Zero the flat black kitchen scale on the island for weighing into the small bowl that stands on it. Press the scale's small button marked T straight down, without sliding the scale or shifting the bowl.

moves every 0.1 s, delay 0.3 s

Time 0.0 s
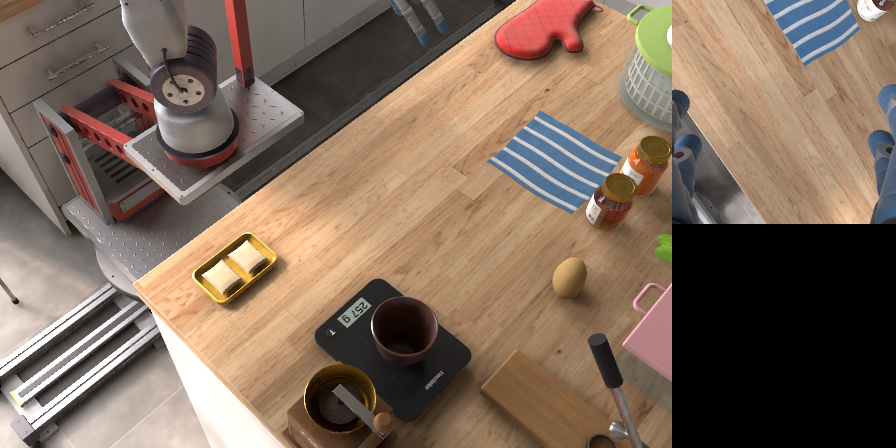C554 R539698511554583488523472407126t518426647i518574647m482574647r482426647e414623508

hold
Rt500508503i500496502m500496502r500504502
Rt500537510i500481507m500481507r500519507
Rt500569507i500458510m500458510r500542510
Rt500591489i500447507m500447507r500553507
Rt500577476i500451502m500451502r500549502
Rt500545478i500470499m500470499r500530499
Ri500489499m500493500r500507500
Rt499516488i500481497m500498499r500502499
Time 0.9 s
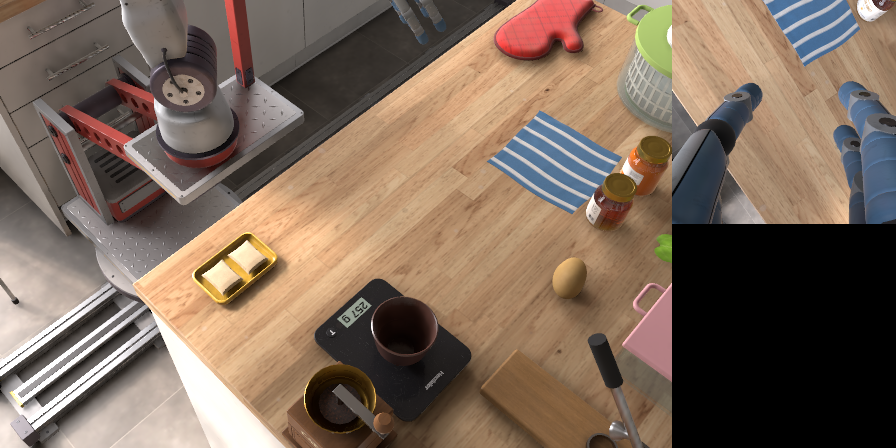C554 R539698511554583488523472407030t518493655i518539656m482539656r482461656e414623508

Rt495506495i500472488m500495492r500505492
Rt488491500i500474473m500492475r500508475
Rt484480501i500482457m500498458r500502458
Rt486477503i500487458m500503463r500497463
Rt495487501m500505475r500495475
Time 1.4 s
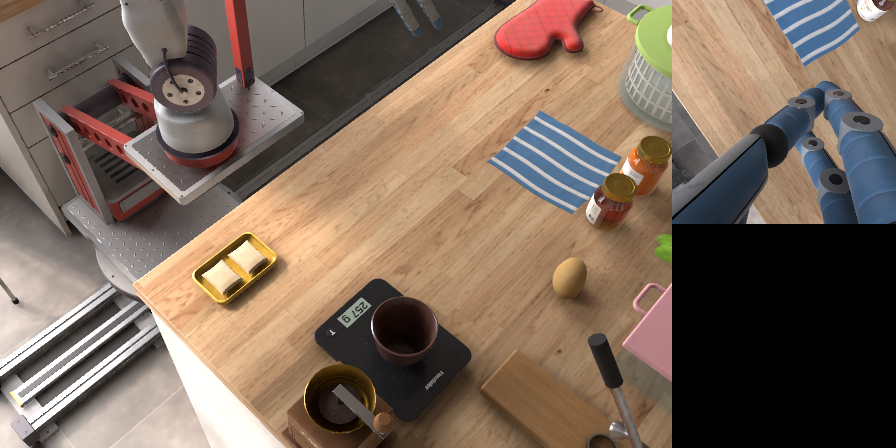C554 R539698511554583488523472407000t517521645i518529657m482510654r482490654e414623508

Rt498494500m500502492r500498492
Rt499499499i500502497m500503497r500497497
Rt499500500i500501498m500501498r500499498
R497502494501502500500i500500498m500501498
R493505485502505500500t500502499
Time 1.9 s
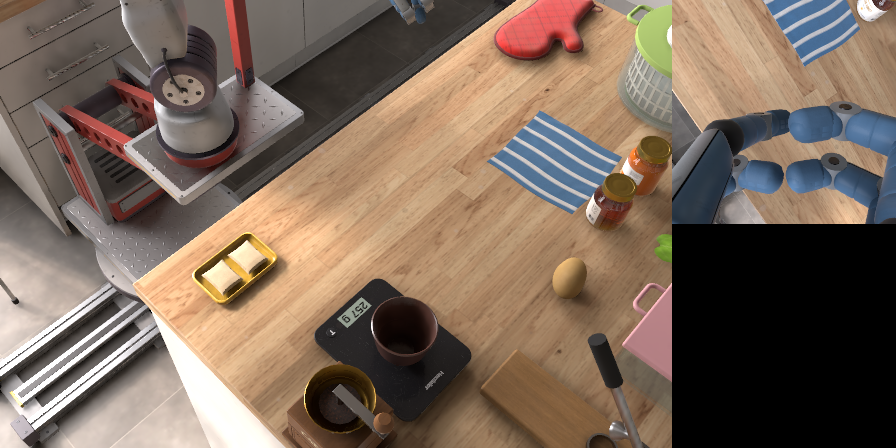C554 R539698511554583488523472407000t501499646i518512611m482510610r482490610e414623508

R488508473503508500500t500501500
R483512464503511500500t500501501i500499499
R480513458504513500500
R479515455504515500500
R479516453504516500500
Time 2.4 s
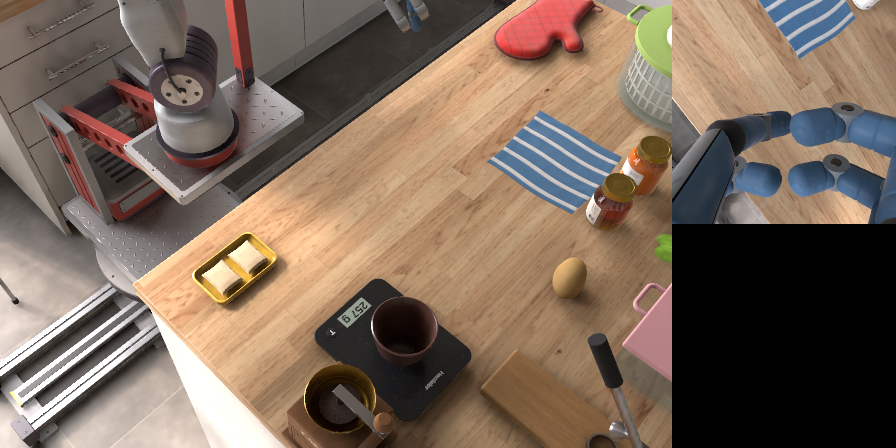C554 R536700505553584487517475405000t500500646i518512609m482511609r482489609e412623509

R478516453504517500500
R478516452504518500500
R478516453503518500500
R479516453503518499500
R479517453503518499500
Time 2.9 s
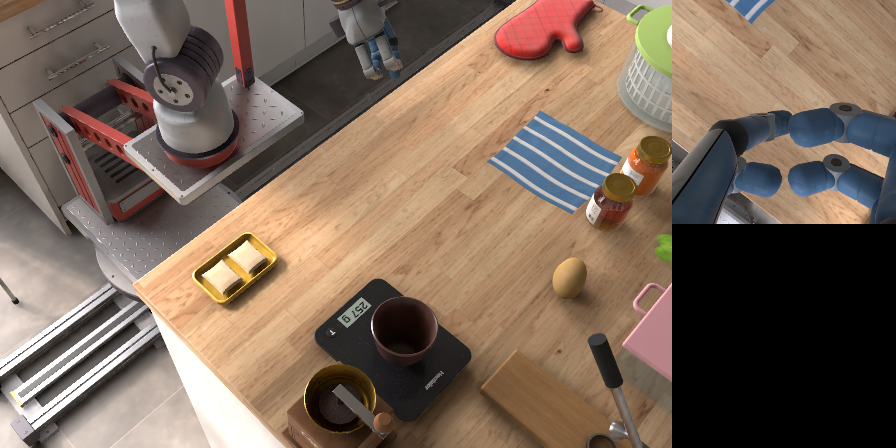C554 R525707482549585481491483402000t500500647i518512608m482511609r482489609e408624515

R480517452503518499500
R480518453502518500500
R479518453502517500500
R480518453502517499500
R480519452502517499500
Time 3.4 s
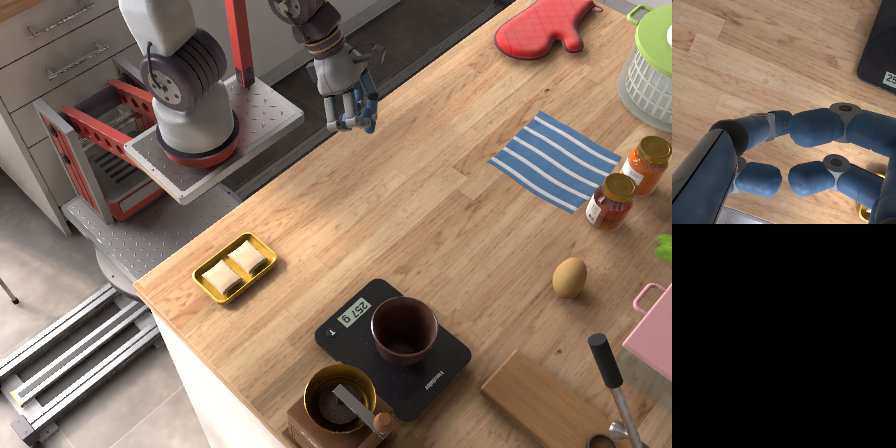C554 R514716457543586472461490409000t500500647i518511608m482511609r482489609e414623519

R481520452501517499500
R482520453501516499500
R483521453501515498500
R484522453501514498500
R484524453501514499500
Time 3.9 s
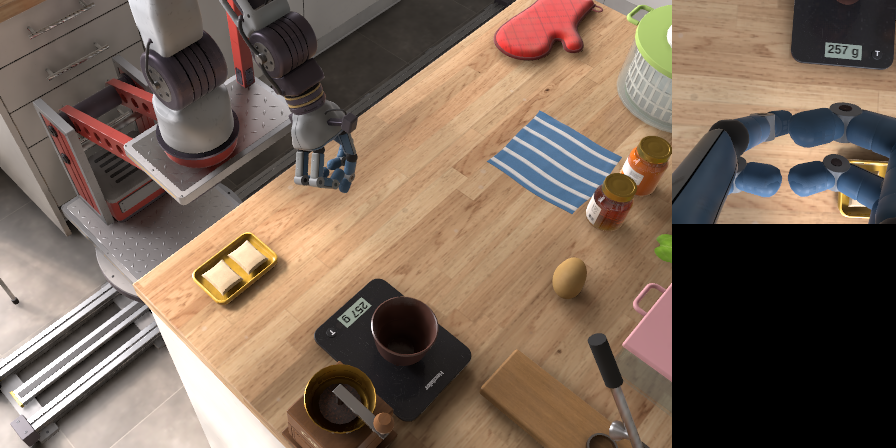C554 R504725433535586464435495424000t500500647i518511608m482511609r482489609e426622512

R487525456501513499500
R491525460500510499500
R495522469500507499500
R499518479500505499500
R501512490
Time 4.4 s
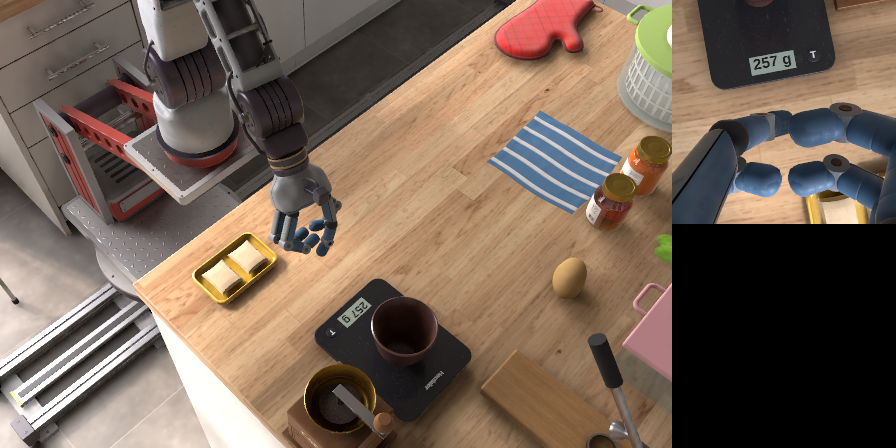C554 R495737409528587459418499442000t500500647i518511608m482511609r482489609e438623495

R501505496
R500501499
hold
hold
R504503494
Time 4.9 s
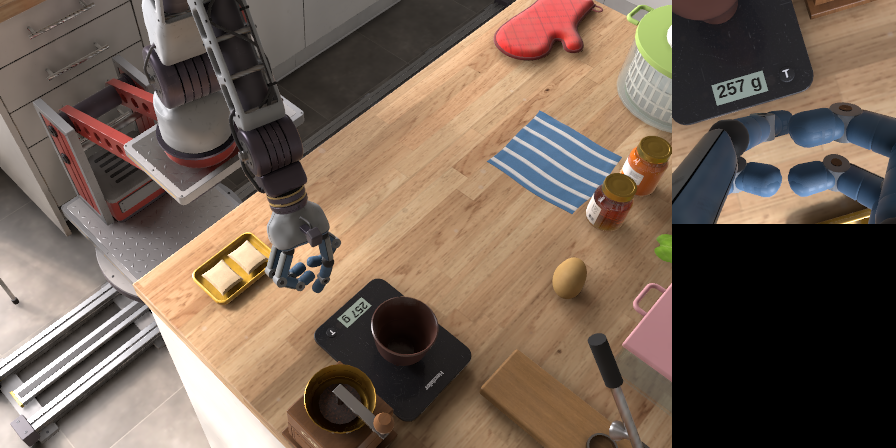C554 R494745399526587457414500449000t500500647i518511608m482511609r482489609e443626485

R509507484
R514513476
R514518474
R512520479
R507518488
R503512495499501500500
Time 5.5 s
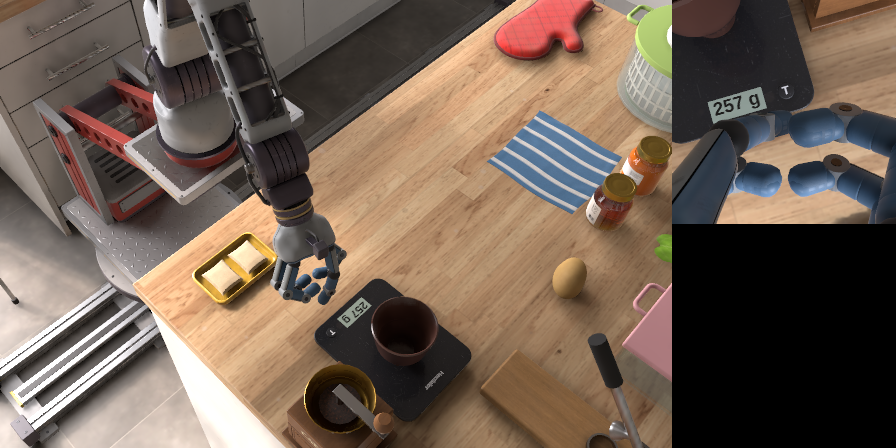C554 R496747395526587457414500449000t500500647i518511608m482511609r482489609e447628479

hold
R500501500500500500500
hold
hold
hold
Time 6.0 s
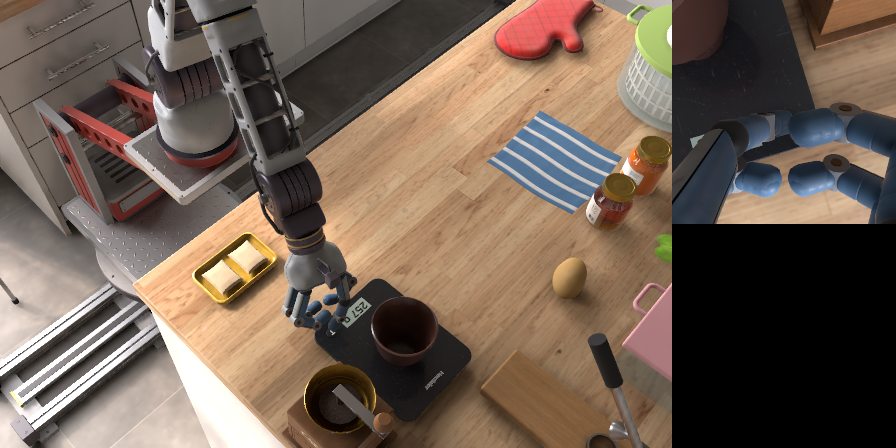C554 R501755387525586456414500450000t500500647i518511608m482511609r482489609e452632470

R500501500
R500503501
R500505501
R500506500
R500505500
R500504500
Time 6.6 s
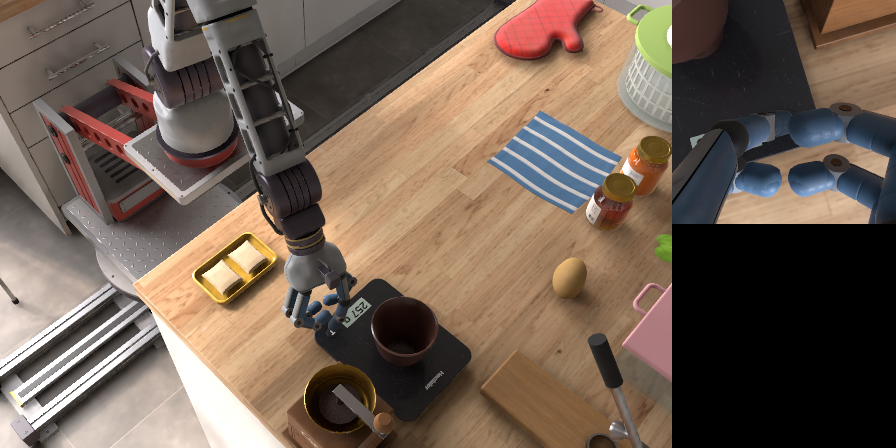C554 R501755387525587457414500449000t500500647i518511608m482511609r482489609e452632469

R500504500
R500504500
R500504500
R500503500
R500504500
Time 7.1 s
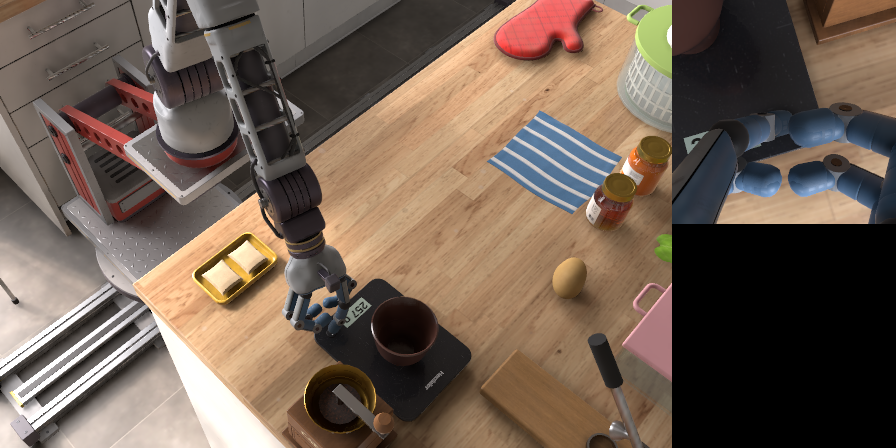C554 R501758387525587457414500449000t500500647i518511608m482511609r482489609e453633468

R500504500
R500500500t500499500
hold
hold
hold
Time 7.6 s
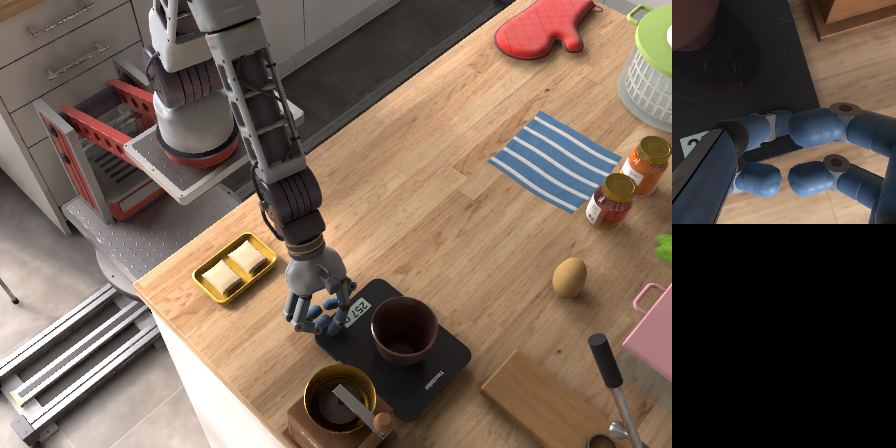C554 R501759387526586457414500449000t500501647i518511608m482511609r482489609e454634467

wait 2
R500499500t499499500
R500491500
R499479500
R498464503
R495455507t500501500
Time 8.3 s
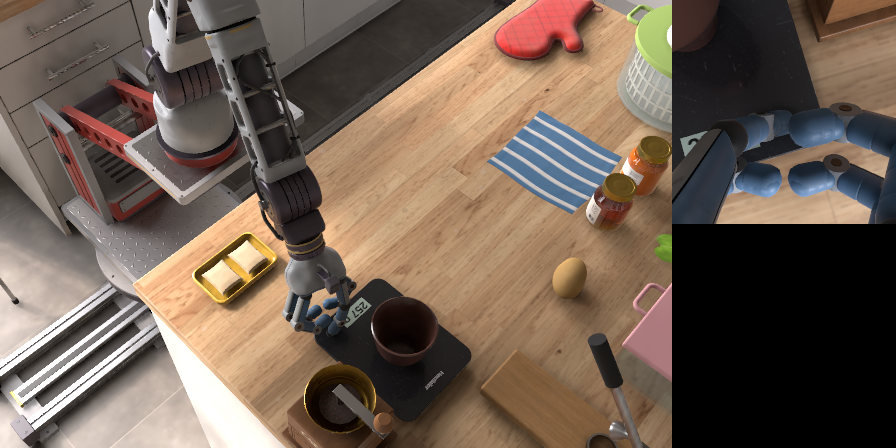C554 R501758387525587457414500449000t500500647i518511608m482511609r482489609e453633467

R490452516t501501500
R485456524
R482463532
R481471533
R483480529
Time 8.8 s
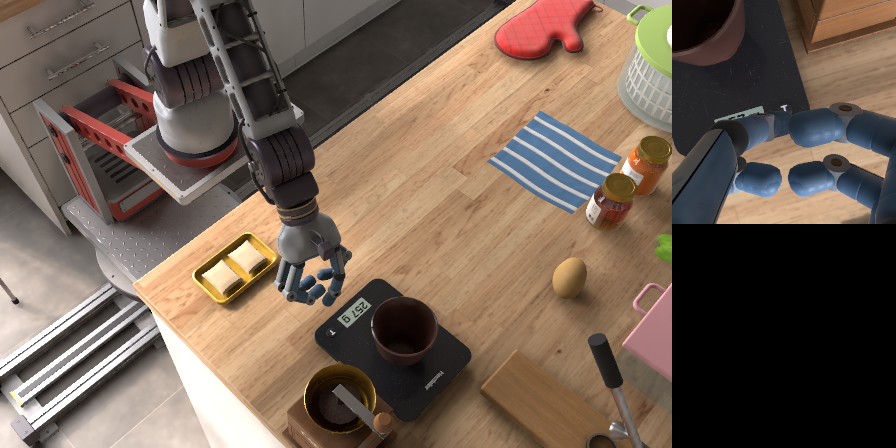C554 R498739392526586457414500449000t500500647i518511608m482511609r482489609e446627480

R487487522
R493494512
hold
hold
R500500500
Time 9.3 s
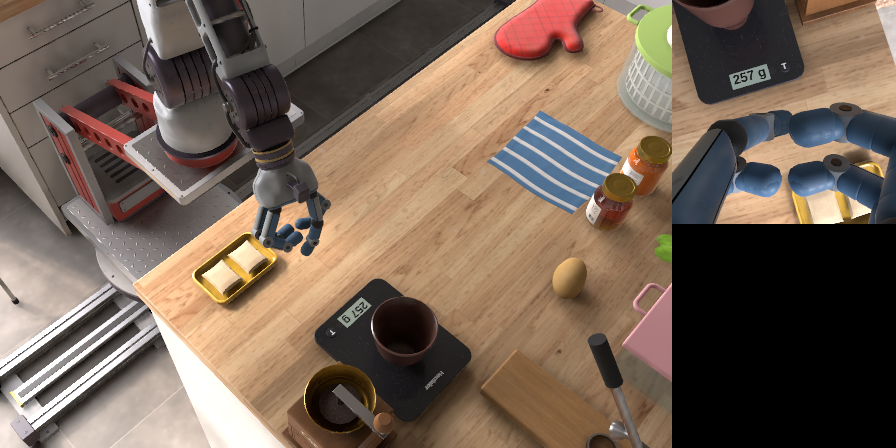C554 R489727406526586457414500449000t500500647i518511608m482511609r482489609e434622501

Rt500499500i500500501
Rt502489504i500503511m500504511r500496511
Rt506467507i500520531m500520530r500480530
Rt511445504i500546537m500546537r500453537
Rt514445499i500555526m500556526r500444526
Rt510458493i500540509m500540509r500460509
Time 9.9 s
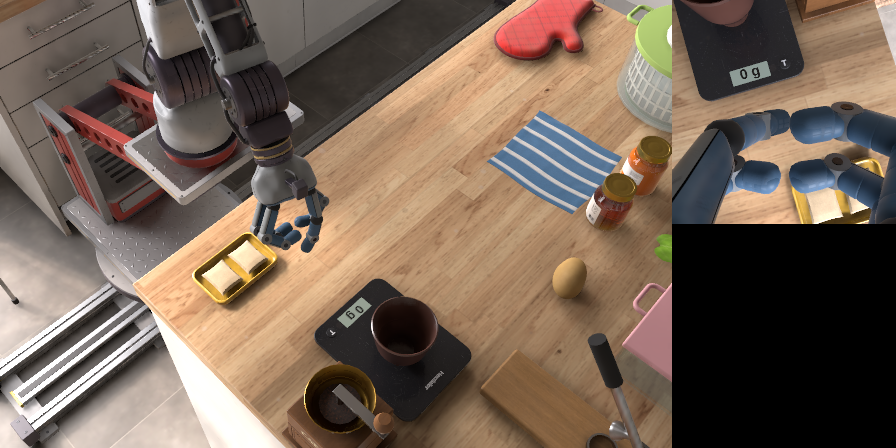C554 R489727407526586457414500449003t502494649i518513615m482513615r482488615e433622502

Rt506478494i500522499m500522499r500478499
Rt504490496
hold
hold
Rm500501500
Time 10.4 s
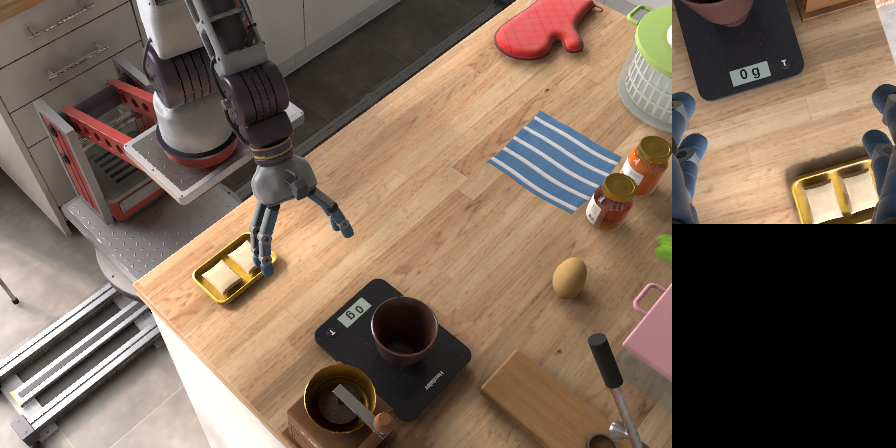C554 R489727407526587457414500449126t517428648i518571647m482571647r482429647e433622502

hold
hold
hold
hold
hold
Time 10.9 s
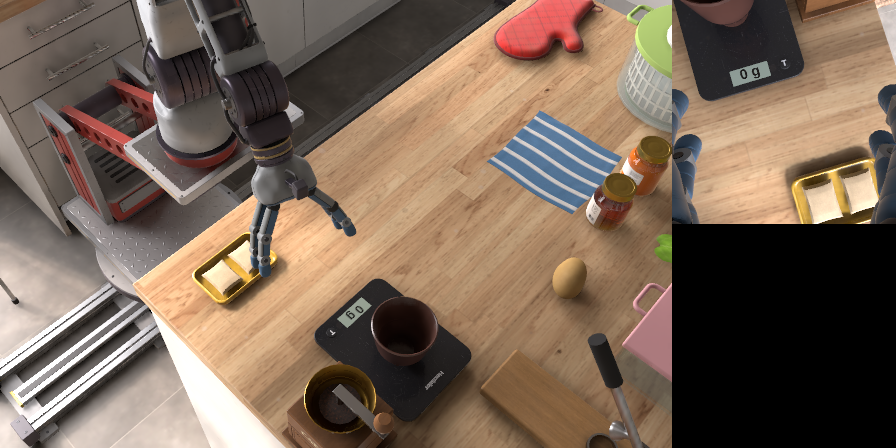C554 R489727407526587457414500449126t519426646i518574647m482574647r482426647e433622502

hold
hold
hold
hold
hold
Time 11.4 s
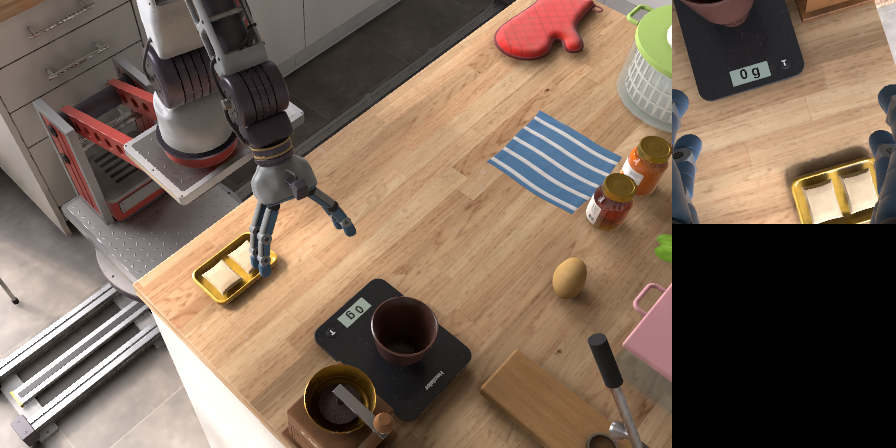C554 R489727407526587457414500449126t519426646i518574647m482574647r482426647e433622502

done
